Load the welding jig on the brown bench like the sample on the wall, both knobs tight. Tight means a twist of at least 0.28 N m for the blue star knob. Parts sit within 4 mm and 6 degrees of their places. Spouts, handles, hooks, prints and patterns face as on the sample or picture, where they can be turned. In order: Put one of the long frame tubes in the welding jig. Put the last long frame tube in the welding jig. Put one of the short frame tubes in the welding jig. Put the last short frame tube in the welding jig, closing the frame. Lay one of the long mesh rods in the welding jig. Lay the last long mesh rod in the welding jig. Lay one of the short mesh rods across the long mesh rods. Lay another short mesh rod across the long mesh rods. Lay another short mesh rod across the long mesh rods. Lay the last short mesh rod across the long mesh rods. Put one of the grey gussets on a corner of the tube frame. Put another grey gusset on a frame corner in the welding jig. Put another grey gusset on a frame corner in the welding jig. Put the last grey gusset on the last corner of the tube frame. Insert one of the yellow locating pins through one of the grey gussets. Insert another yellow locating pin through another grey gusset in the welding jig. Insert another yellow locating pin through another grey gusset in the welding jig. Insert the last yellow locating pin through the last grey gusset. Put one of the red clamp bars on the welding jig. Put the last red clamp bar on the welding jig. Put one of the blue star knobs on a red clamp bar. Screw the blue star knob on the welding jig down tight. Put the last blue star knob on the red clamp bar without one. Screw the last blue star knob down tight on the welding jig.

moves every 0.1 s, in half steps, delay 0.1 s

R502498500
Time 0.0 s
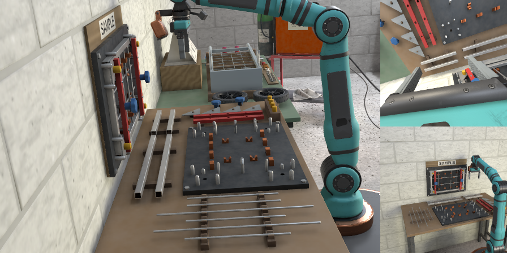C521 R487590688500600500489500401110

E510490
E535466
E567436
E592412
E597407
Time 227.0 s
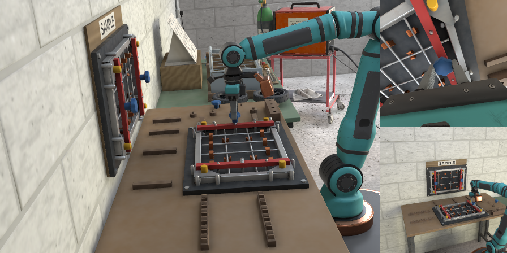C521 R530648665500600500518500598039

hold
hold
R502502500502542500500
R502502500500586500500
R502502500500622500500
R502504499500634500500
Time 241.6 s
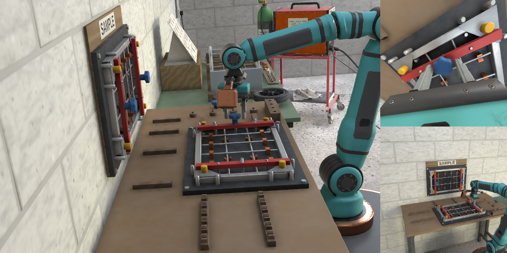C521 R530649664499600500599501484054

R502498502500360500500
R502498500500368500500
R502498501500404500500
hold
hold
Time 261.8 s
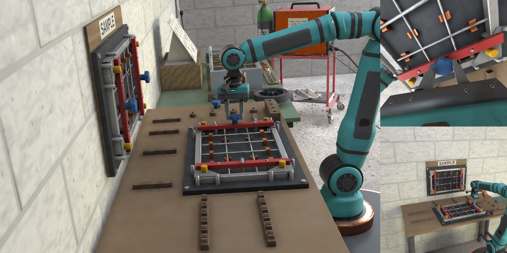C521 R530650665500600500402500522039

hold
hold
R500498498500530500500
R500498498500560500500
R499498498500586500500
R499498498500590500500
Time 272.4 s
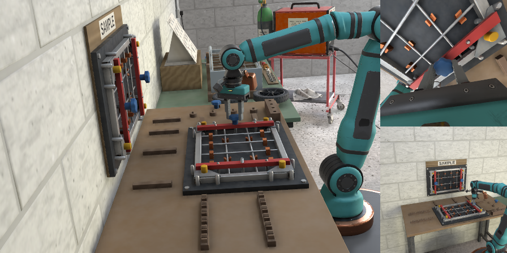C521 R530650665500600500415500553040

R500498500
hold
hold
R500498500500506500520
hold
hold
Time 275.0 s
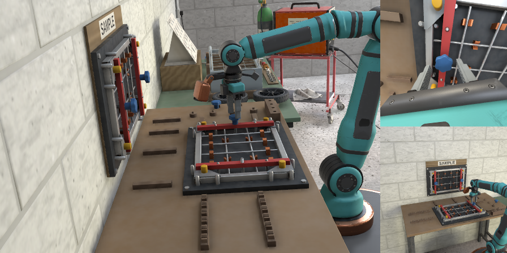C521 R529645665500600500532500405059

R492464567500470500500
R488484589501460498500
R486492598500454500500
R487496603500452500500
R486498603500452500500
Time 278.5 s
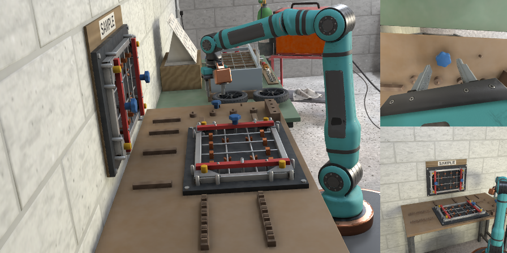C521 R515652757500600500597501526059

R502530499
R502548499501500498500
R502554499
R503544497
R502528499
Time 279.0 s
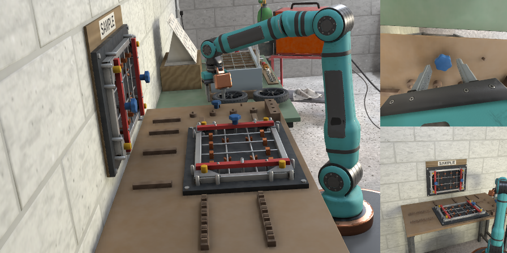C521 R515659757500600500597500526059

R503512497
hold
hold
hold
R501496498500500500460
R501496498500500500460
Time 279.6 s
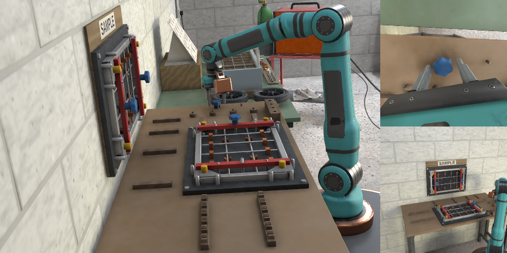C521 R515663757500600500597500526059

R501498498500500500460
R502498499500500500490
R502498499500500500490
R502498499500500500490
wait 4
R501480498
R501460498
R502426492501498502500
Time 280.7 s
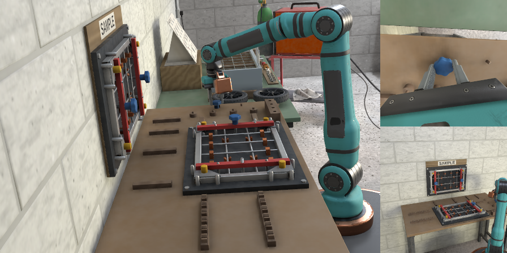C521 R515663757501600500597499526039

R505400483502494501500
R505386458502488501500
R507388429500480500500
R510416398500472500500
R512446375500464500500
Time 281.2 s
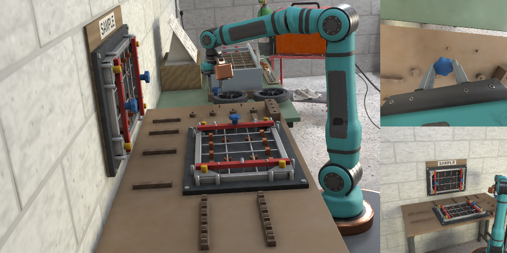C521 R516644752500600500595500531039

R512474361500460500500
R513488355498458499500
R513496352498458499500
R513498352497458501500
R513500352497458501500
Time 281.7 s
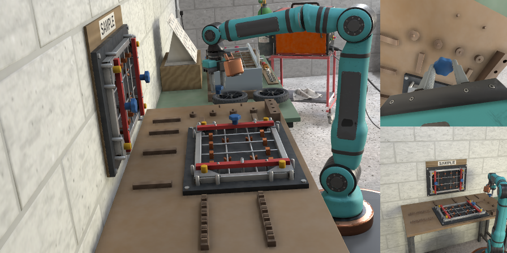C521 R518638725500600501583499556039

R513500354497458500500
R513498353499456502500
R512500353500456500500
R514498352500456500500
R513500354497458500500
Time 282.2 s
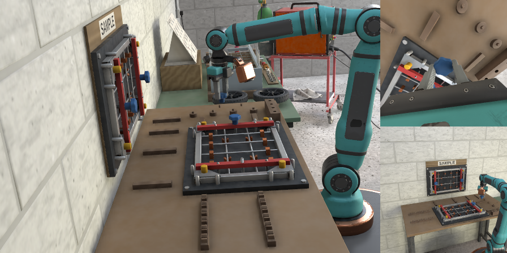C521 R520638695500600501562499578039

R514500353497458500500
R513498353497458499500
R511498353497458499500
R511500354497458499500
R513500353498458501500
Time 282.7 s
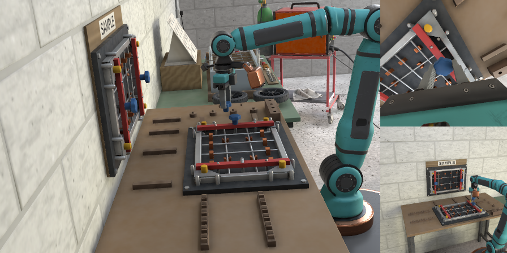C521 R522637665500600501537499593039

R513500353498456501500
R513498352498456501500
R512500353498456498500
R511500353498458498500
R512500353498458498500
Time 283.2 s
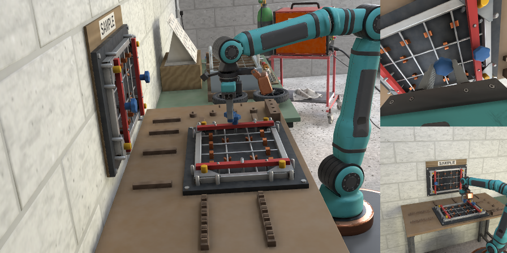C521 R525638635500600501507499600039

R512500352498458500500
R513498352498456500500
R514500353498456500500
R513500354498458500500
R512506357498460500500
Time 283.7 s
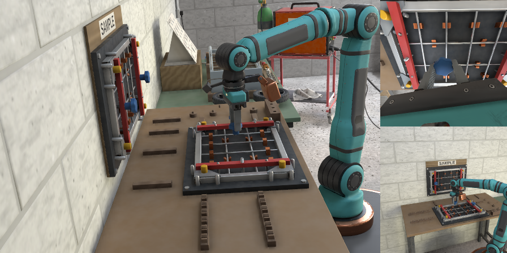C521 R527638606500600501477499597039

R510512365498462499500
R509524395498470499500
R505532426498478499500
R505532462
R502522483
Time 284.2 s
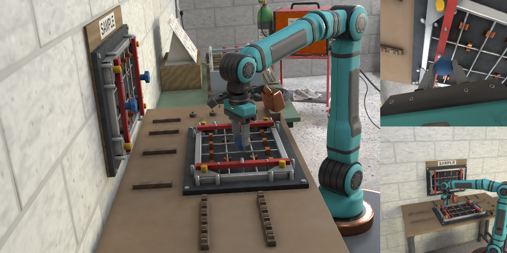C521 R529641581500600501454499589039

R502512496
hold
hold
hold
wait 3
R503496504
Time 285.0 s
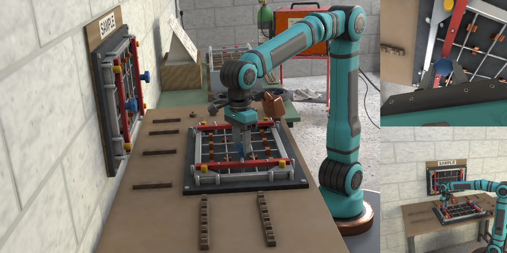C521 R529644579500600500452500588039

hold
hold
R501504503
R501510503501500503500
R501518503
R501520503
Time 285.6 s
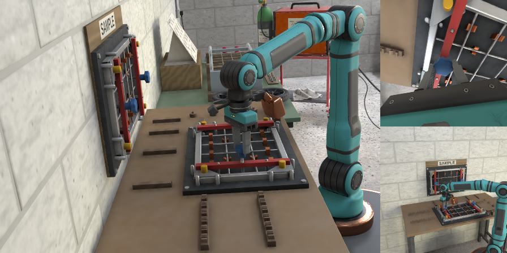C521 R529645579500600500452500588039

R502518501
R501514503
hold
hold
R503504504500542500500
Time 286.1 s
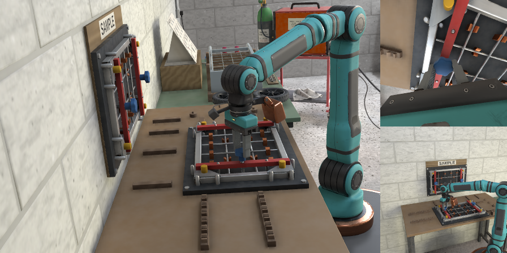C521 R529648579499600500452499588039

R503504504500586500500
R503504504500622500500
R503504503500634500500
R504504503500638500500
R504504504500638500500
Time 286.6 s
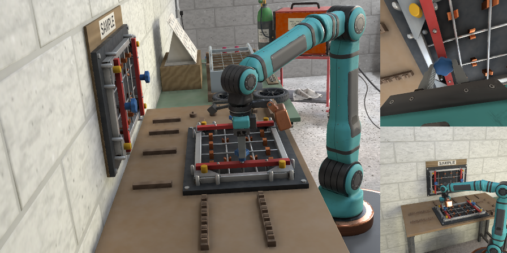C521 R529648579500600501515499599039

R503504503498638500500
R504504503498638501500
R502504503498638501500
R503504503499638501500
R502504504499638502500
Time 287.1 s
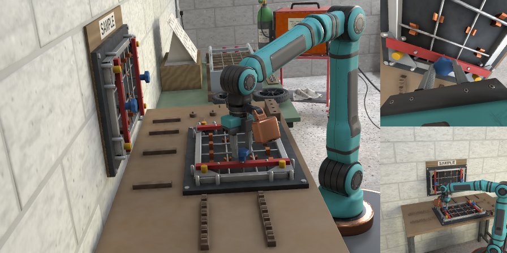C521 R529648578500600501590499543039

R503504503499638502500
R503504505500638502500
R504504504500638502500
R503504503500638502500
R503504503501638502500
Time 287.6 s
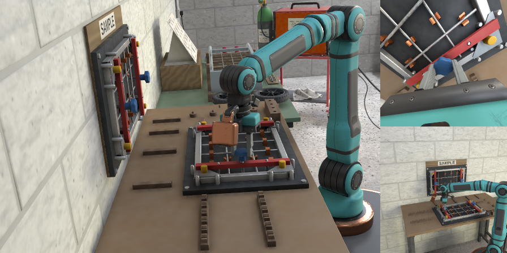C521 R529648578501600500586499449039

R502504503501638502500
R503504503501638501500
R503504502502638501500
R503504503502638501500
R504504503502638500500
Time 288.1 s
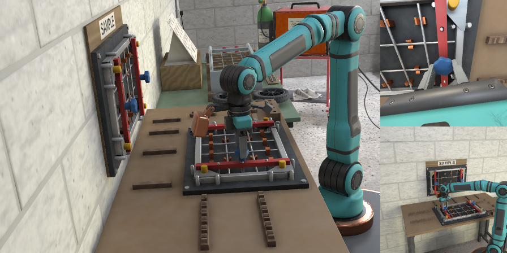C521 R528648579500600499506499400039

R504504504502638500500
R503504503502638500500
R503504503502638499500
R504504502502638499500
R503504503501638499500
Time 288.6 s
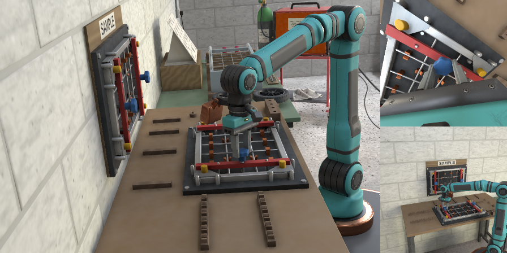C521 R529648579499600500421499439039

R503504502501638498500
R503504503500638500500
R504504503500638500500
R502504502500632500500
R503504503500596500500
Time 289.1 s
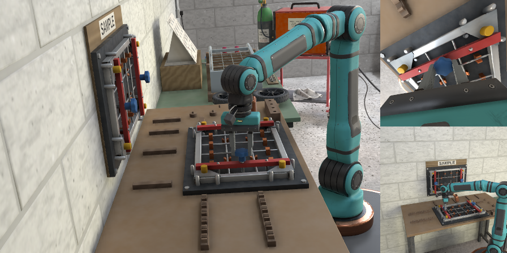C521 R529648579499600500405499531039

hold
hold
hold
hold
R502504503502502499514
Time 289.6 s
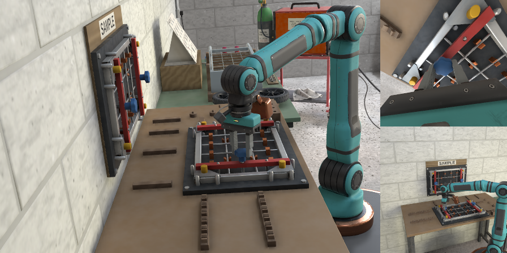C521 R529648579499600500420499559039

hold
hold
R501496502500500500500
hold
hold
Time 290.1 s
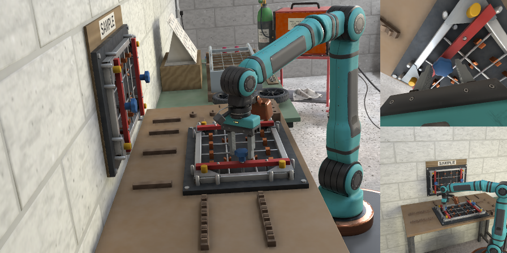C521 R529649579500600501420499560053

hold
R503498500500456500500
R503498500500410500500
R503498501500372500500
R501496502500362500500
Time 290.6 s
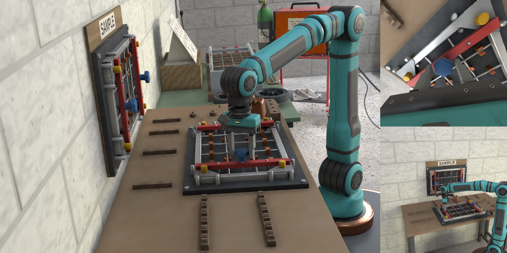C521 R529649579500600501406500535053

R502496501500360500500
R502496502500360500500
R502498500500358500500
R502498501500358500500
R502496501500358500500
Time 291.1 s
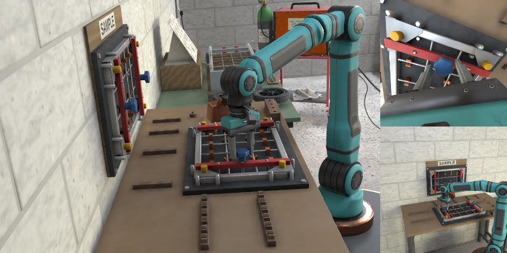C521 R529649579500600501420500440053

R501496501500360500500
R503496500500360500500
R503498501500360500500
R504498501500358500500
R504496502500358500500
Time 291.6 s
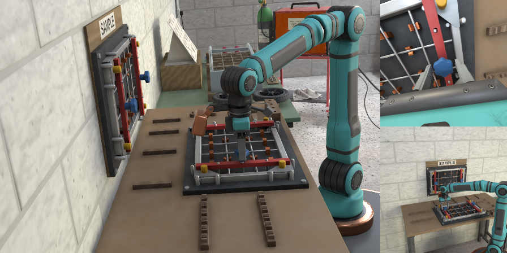C521 R529649579500600501508501400053

R504496503500358498500
R502496501501360498500
R502498501499360497500
R501498501499360499500
R502496503499358498500
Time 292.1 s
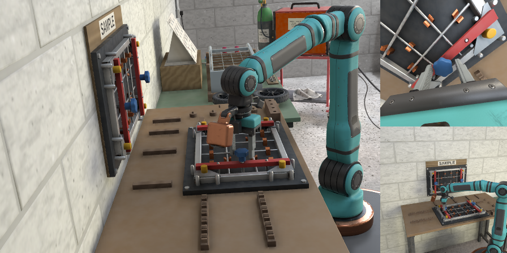C521 R529649578500600501589501453053

R503496503500358500500
R503496504500358500500
R502498502500360498500
R502498502500360498500
R501498503501360498500
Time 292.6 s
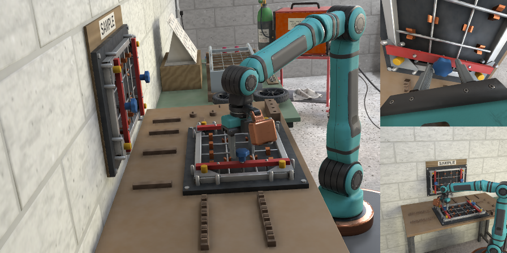C521 R529649579499600501587500550053

R502496501501360498500
R503496503500366500500
R501498502500404500500
R501498502500446500500
hold
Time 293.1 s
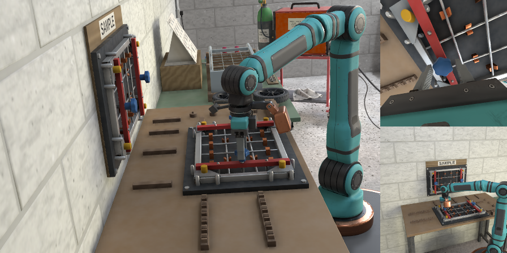C521 R529649579499600500516500599053

hold
hold
hold
R504498502500502500460
R502498502500502500460
R502498502500500500460
